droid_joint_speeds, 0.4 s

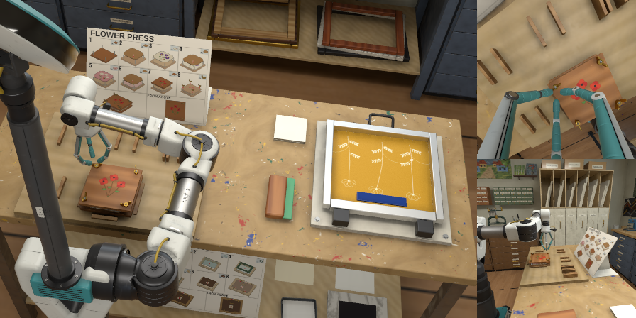R joints 94 11 -80 99 92 -100 -120, 534 102 108, -1 -1 -100, -88 -48 1, 18, tips 0 -16 199, 14 8 200, -13 7 200. Torso joints 307. Base. Camera -651 -411 1695, 62 3 -78, 12 -99 6

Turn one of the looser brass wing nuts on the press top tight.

[0.01, -0.01, -0.01, -0.01, -0.01, 0.03, -0.88, 0.90, 0.000, 0.000, 0.000, 0.000, 0.000, 0.000, 0.000, 0.000, 0.000, -0.002, 0.000, 0.000, 0.000]
